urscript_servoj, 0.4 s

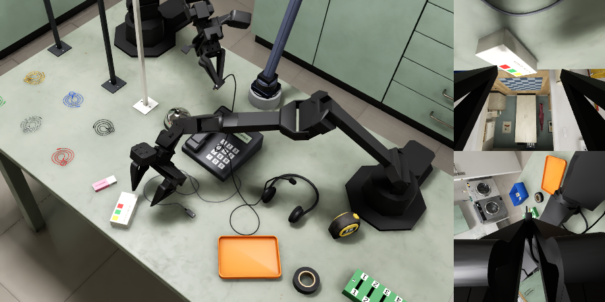R joints 65 13 68 0 44 -85, 309 64 339, 34 74 -57, -32 -48 -82, 6. L joints 54 49 55 -42 57 70, 524 20 60, 68 1 -73, 3 100 4, 66. Camera 939 569 1125, -49 -36 -79, -65 75 6
servoj([1.1328, 0.2290, 1.1785, 0.0035, 0.7727, -1.4895]) # right
rq_move(233) # right
servoj([0.9470, 0.8529, 0.9552, -0.7304, 0.9880, 1.2136]) # left
rq_move(1) # left

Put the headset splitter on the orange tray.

rq_move(248) # right
servoj([0.9997, 0.9253, 0.8602, -0.9019, 0.9975, 1.5383]) # left
